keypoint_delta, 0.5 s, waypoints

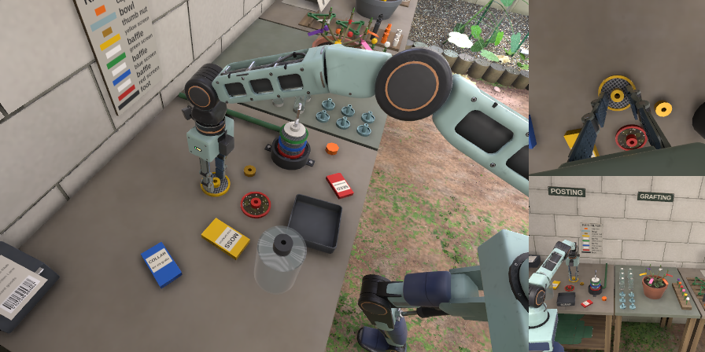R -80 637 497, 0 100 0, 50 0 87, 39. Base. Camera 666, 6 78 63, 100 -8 0

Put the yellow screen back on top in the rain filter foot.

R500500500512500521488500479 B500500500
